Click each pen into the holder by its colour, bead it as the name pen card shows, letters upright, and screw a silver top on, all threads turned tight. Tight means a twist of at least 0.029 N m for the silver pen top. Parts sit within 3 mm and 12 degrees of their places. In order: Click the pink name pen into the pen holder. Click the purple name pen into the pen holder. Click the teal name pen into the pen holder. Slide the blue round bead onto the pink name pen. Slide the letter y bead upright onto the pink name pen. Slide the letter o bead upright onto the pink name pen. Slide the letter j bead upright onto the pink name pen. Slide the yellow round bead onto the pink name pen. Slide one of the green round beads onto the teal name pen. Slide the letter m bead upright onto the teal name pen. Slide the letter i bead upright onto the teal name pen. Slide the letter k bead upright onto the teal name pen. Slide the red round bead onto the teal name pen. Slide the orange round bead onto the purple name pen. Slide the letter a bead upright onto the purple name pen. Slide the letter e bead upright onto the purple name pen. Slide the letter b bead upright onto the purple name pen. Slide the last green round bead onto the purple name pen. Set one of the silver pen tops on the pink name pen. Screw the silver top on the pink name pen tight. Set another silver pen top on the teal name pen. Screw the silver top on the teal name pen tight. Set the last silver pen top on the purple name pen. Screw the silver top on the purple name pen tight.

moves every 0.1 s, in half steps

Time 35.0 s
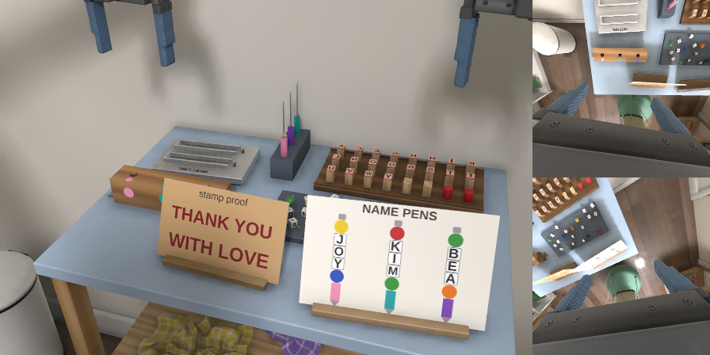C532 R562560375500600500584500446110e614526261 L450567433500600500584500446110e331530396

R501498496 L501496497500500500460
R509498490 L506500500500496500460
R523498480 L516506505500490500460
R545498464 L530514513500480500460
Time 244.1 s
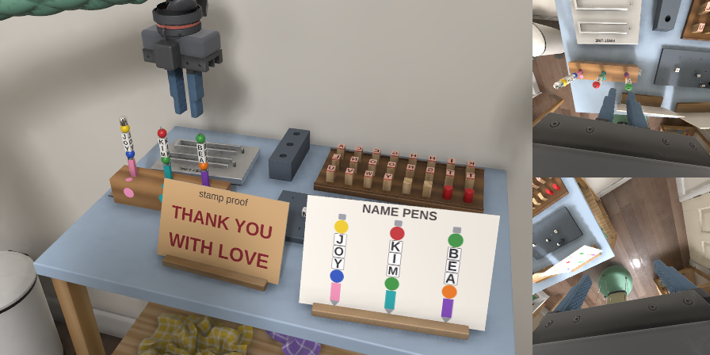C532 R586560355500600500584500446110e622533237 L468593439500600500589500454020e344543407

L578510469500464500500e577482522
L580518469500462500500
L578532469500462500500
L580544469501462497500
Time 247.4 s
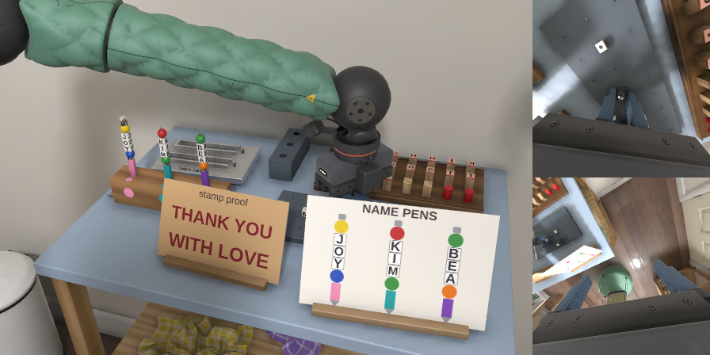C532 R587560355500600500584500446110e622533237 L528634418500600500588500547020e405547418

hold
hold
hold
L496488501
L494470502500498500500e508492497
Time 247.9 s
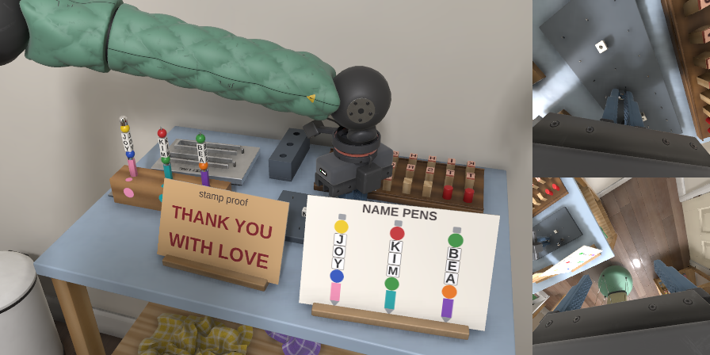C532 R587560355500600500584500446110e622533237 L528634418500600500588500547012e405546418

L486458503500488500500e499484496
L470456506500476500500e484484497
L461458511500468500500
L459464516500464500500
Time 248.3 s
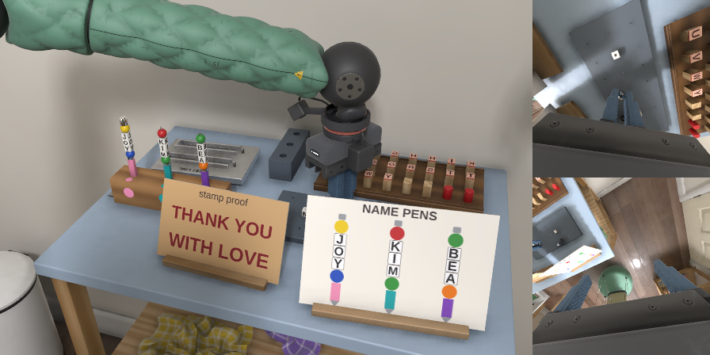C532 R587560355500600500584500446110e622533237 L524626419500600500582500557012e399541416

L458470514500464500500
L458472514500462500500
L460470513500462500500
L460468513500464500500e475486496
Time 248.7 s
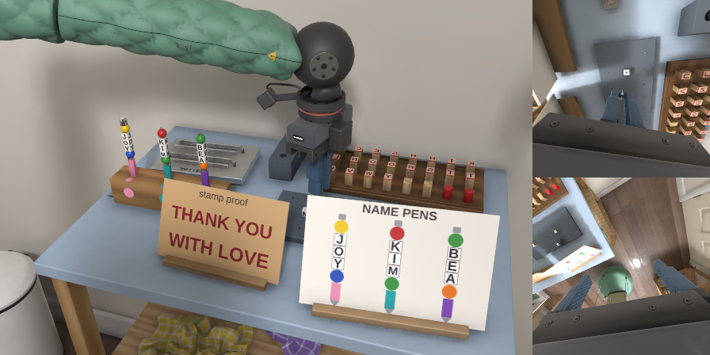C532 R587560355500600500584500446110e622533237 L515619423500600500559500580012e390537415

L458470512500464500500
L458470512501464502500
L458472514501462502500
L460470513500464500500
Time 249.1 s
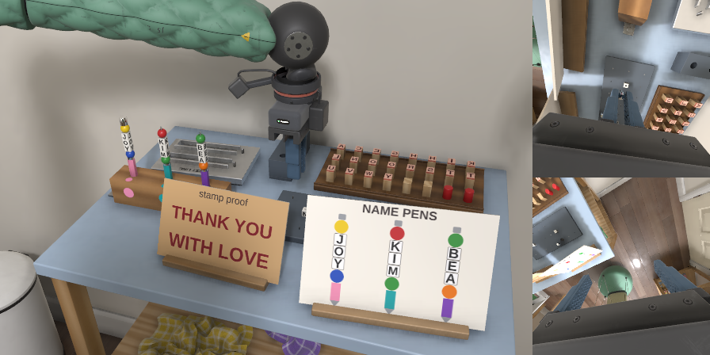C532 R587560355500600500584500446110e622533237 L506613426499600500534500594012e382533414

L460470513500464500500
L460470512500464500500e476488491
L460470512500464500500e476488491
L460470512500462500500e475492494
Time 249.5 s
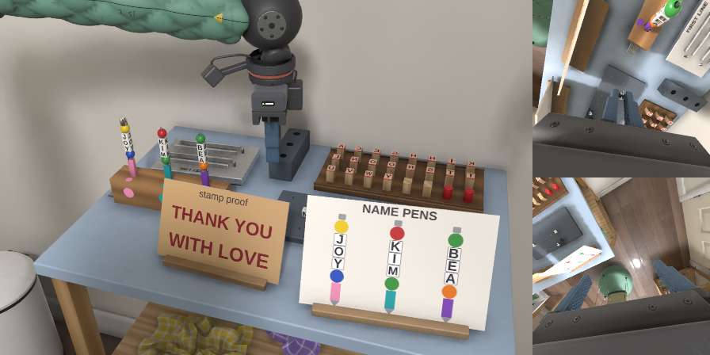C532 R587560355500600500584500446110e622533237 L498608429500600500511500599012e373530411

L460470513500464500500e477496495
L458472514500464500500e477494493
L460472513500464500500e478492493
L460470513500464500500
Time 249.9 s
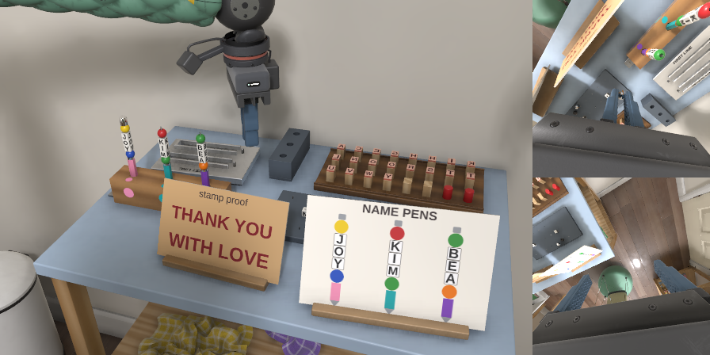C532 R587560355500600500584500446110e622533237 L489601432500600500479500598012e365527408

L461470511500464500500
L460472512500464500500
L460472512501464502500
L460474512501464502500
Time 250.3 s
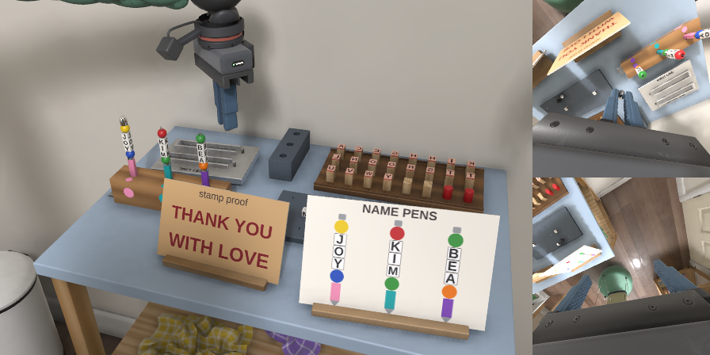C532 R586560355500600500584500446110e622533237 L480595435500600500453500588012e357526406

L460482513500462500500e480496492
L462490513500464500500e483498493
L460494512500464500500e481502494
L460496512500464500500e481502494
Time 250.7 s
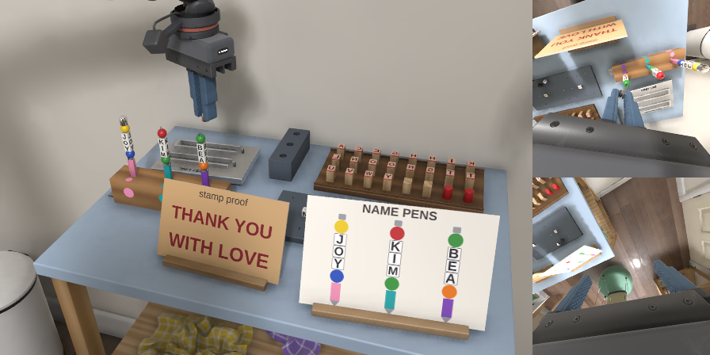C532 R586560355500600500584500446110e622533237 L472593438500600500430500572012e350525403

L460496512500462500500e479518501
L462496513500464500500e477538508
L460498513500464500500
L460500512501464502500
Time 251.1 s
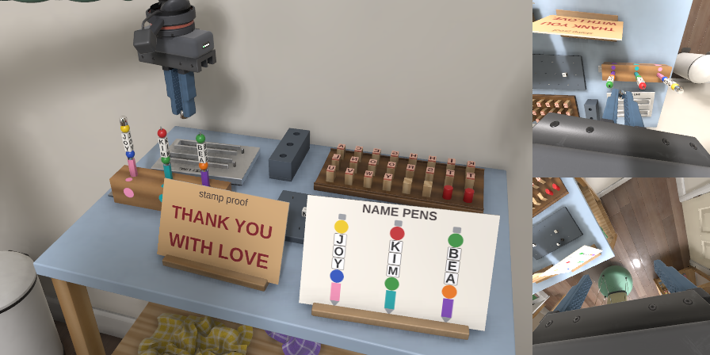C532 R586560355500600500584500446110e622533237 L464593441500600500415500552012e342530401

L461496511501464502500
L463496510500464500500
L469498508500470500500
L477500506500478500500
